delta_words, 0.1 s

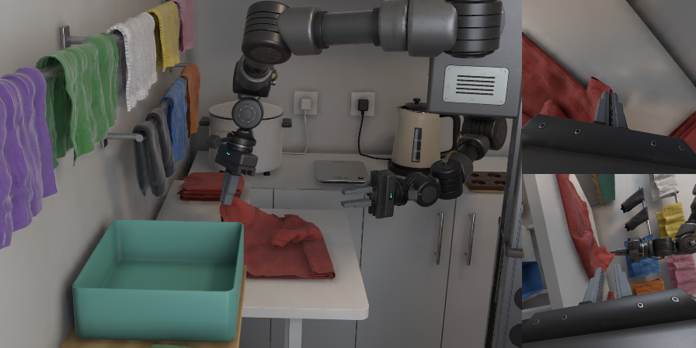R 217 565 1621, -93 0 -36, 0 -100 0, 20. L -73 555 1571, -23 96 -13, -51 -1 86, 3. Base. Camera 645, 0 30 95, 100 -1 0

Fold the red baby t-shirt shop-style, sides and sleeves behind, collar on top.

R right 0 L left 12 down 22 away 3 tipnear 2 cw 2 tipleft 4 open 2 B500500500
